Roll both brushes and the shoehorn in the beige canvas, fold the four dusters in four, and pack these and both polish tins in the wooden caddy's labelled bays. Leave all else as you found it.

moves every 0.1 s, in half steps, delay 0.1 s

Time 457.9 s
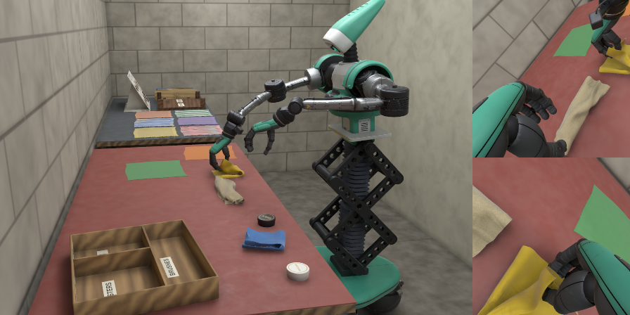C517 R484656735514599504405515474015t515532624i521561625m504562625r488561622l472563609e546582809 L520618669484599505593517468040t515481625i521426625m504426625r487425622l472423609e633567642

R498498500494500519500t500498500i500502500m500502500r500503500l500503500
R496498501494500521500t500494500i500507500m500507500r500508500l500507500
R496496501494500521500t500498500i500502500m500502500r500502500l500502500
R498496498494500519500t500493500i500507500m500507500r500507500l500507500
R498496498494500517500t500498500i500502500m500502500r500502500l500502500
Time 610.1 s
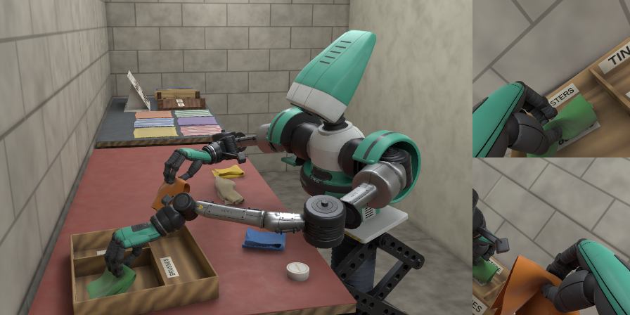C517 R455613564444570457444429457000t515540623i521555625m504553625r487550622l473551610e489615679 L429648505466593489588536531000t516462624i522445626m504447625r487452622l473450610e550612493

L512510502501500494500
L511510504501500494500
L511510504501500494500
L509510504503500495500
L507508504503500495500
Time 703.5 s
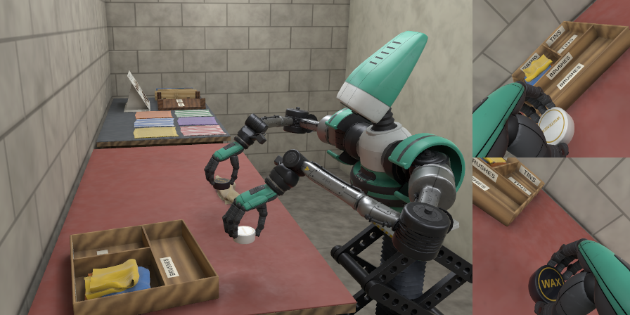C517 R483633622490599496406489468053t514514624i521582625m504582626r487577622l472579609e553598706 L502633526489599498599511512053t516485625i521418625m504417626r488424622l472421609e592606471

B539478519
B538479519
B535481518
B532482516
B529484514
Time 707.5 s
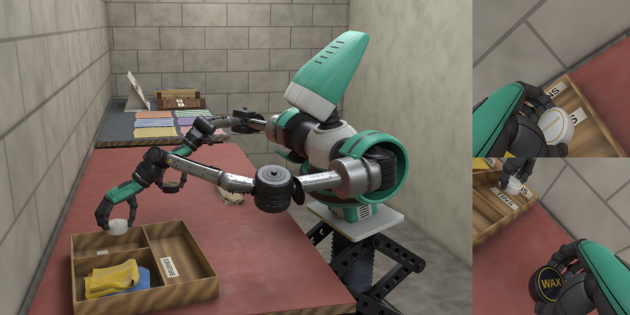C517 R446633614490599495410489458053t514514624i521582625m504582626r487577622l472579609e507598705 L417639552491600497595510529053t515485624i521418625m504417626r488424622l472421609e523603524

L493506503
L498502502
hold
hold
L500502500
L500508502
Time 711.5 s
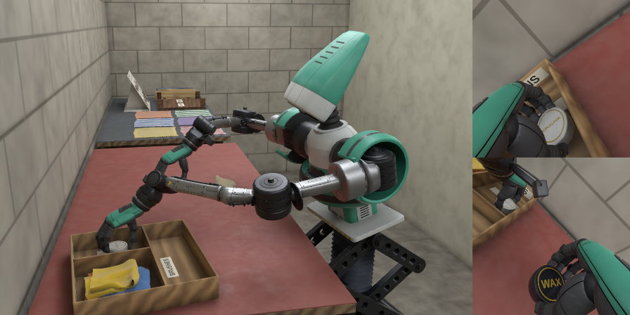C517 R447633614490599495410489458053t514514624i521582625m504582625r487577622l472579609e507598705 L416656554490599497595511530053t515485624i521417626m504417626r488424622l472421609e523609527

Lt500501500i500499500m500498500r500498500l500498500
Lt500502500i500498500m500498500r500497500l500497500
Lt500502500i500498500m500498500r500497500l500497500
Lt500507500i500495500m500496500r500492500l500493500
Lt500506500i500497500m500498500r500491500
Lt500504500i500499500l501496500
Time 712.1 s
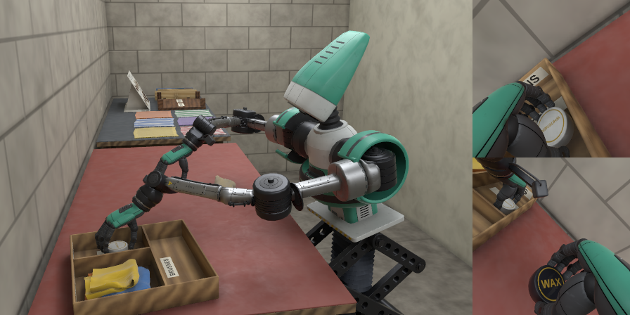C517 R447633614490599495410489458053t514514624i521582625m504582625r487577622l472579609e507598705 L416657554490599497595511530066t515492625i521412626m504412626r488415622l472413610e523610527

Li500502500m500501500l501498500
hold
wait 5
L500496500
L500492500
L500484500
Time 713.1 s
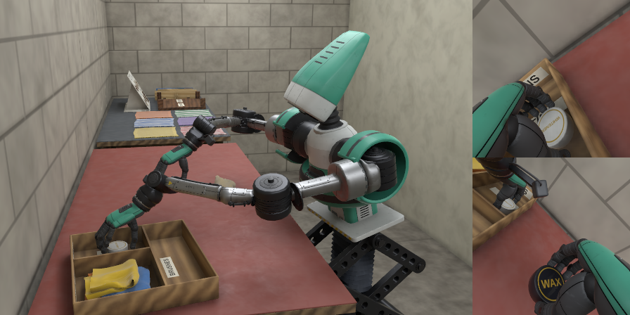C517 R447633614490599495410489458053t514514624i521582625m504582625r487577622l472579609e507598705 L416656554490599497595511530065t515494625i521413626m504413626r487412622l473412610e523609527

L500476500
L502468498
Rt502521496m500491499 L502462500
L500458500502500498500
L500458500
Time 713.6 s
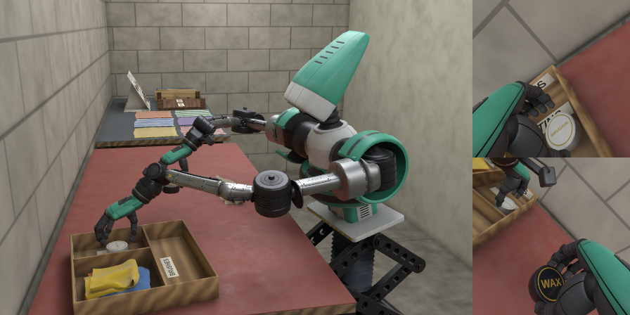C517 R447633614490599495410489458053t515514624i521582625m504582625r487577622l472579609e507598705 L416648554490599497595511530065t515494625i521413626m504413626r488412622l473412610e522606526

L500458500500500500500
L502462500
L504466499
L509470494500502502500
L522472484500504502500
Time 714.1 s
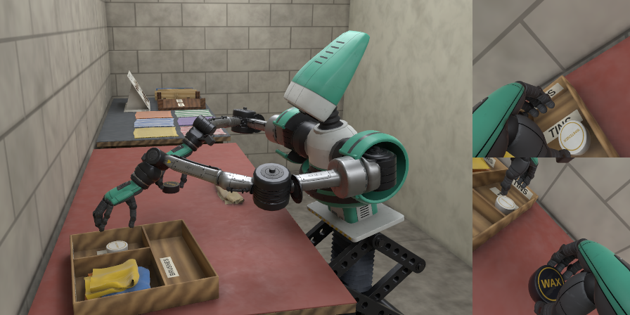C517 R447633614490599495410489458053t515514624i521582625m504582625r487577622l472579609e507598705 L416638554490599497595510529065t515494625i521413626m504413626r488412622l473412610e522602525

L534472472500506502500
L536478473
L522488484
hold
Le500492498
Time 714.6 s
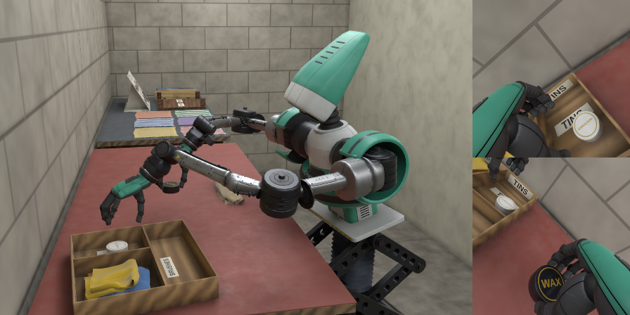C517 R447633614490599495410489458053t515514624i521582625m504582625r487577622l472579609e507598705 L423633548488599497596512527065t515494625i521413626m504413626r488412622l473412610e526603515

hold
hold
L502498500
hold
hold
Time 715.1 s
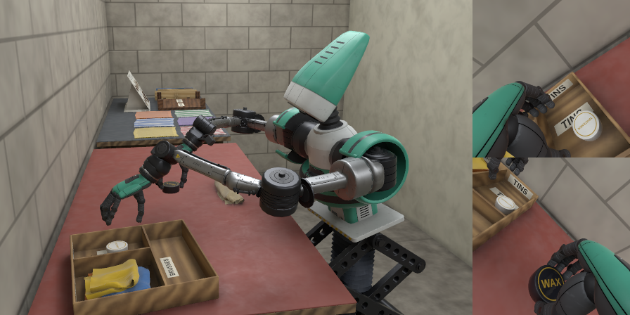C517 R447633614490599495410489458053t515514624i521582625m504582625r487577622l472579609e507598705 L423633549489599497596511527065t515494625i521413626m504413626r488412622l473412610e526602514

hold
L500498502
hold
hold
hold
R497498493 L529488477500504500500
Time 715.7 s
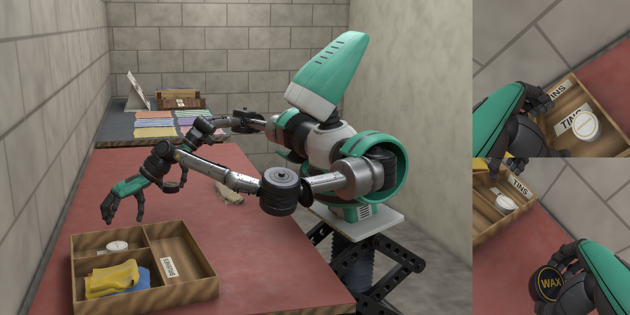C517 R447633614490599495410489458053t515514624i521582625m504582625r487577622l472579609e507598705 L422633549489599497596511527065t515494625i521413626m504413626r488412622l473412610e526601515

R493498486 L558478457500506502500
R487498475 L572476445500506502500
R481498463t500520496 L577478444500504502500
R475500454 L577480444500504500500e564500425
R470500447 L576482446500506500500e567496432
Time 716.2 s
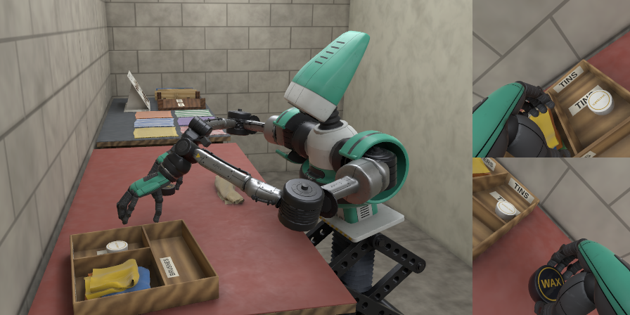C517 R442633606490599495410489458053t514514624i521582625m504582625r487577622l472579609e500599698 L440628535487599497597514522065t515494625i521413626m504413626r488412622l473412610e540603494

R466498438 L574484448
R463498431 L569490451500504498500
R458500426 L565494452498506498500
R456500424 L563494454498508500500
R457500422e461498419 L567494452500508498500
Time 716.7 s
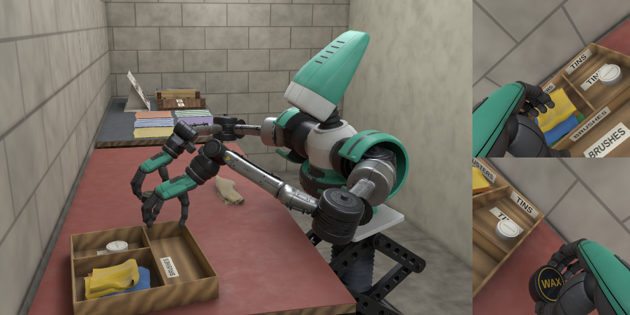C517 R431633587491599496410490458053t514514624i521582625m504582625r487577622l472579609e487601680 L458625522486599497598515517065t515494625i521413626m504413626r488412622l473412610e558604480

R457498420500502502500e466494416 L570494449500508498500
R458498418e473496413 L572494447500510498500
R459500420e479498412 L570496447500510498500
R461500423e485496415 L568494447500508500500
R464502427 L567496450500508500500
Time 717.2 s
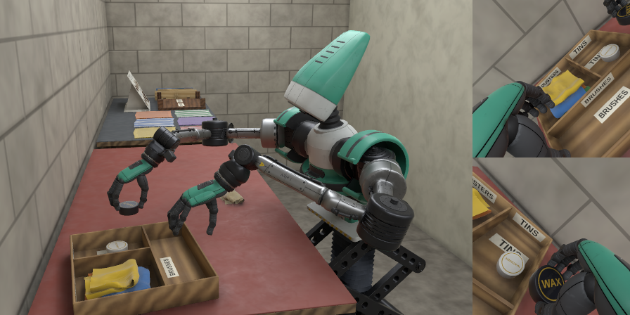C517 R419633565490599496410490458053t514514624i521582625m504582625r487577622l472579609e480599656 L477623507486599498599514509065t515494625i521413626m504413626r488412622l473412610e582602472

R468500434498502500500 L563496454500508498500
R474498440t502520497 L555494458500506498500
R480500449 L548496465500506498500
R484500456500500502500 L539498471
R489502463 L527498479500504500500
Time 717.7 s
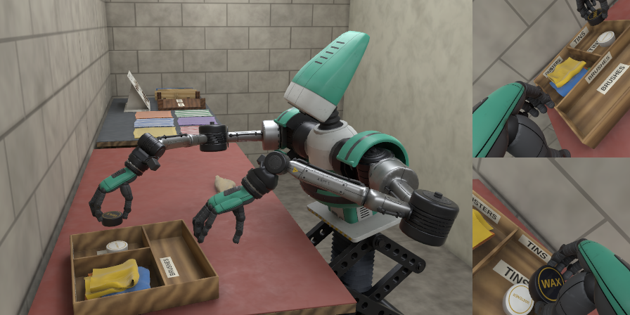C517 R412634550491600496409490459053t514514624i521582625m504582625r487577622l472579609e480599636 L491623496486599499599514503065t515494625i521413626m504413626r488412622l473412610e601599471

R492506468 L517500487
R494510470500502502500 L509500494
R496512471
R496514471
R495514474500502500500
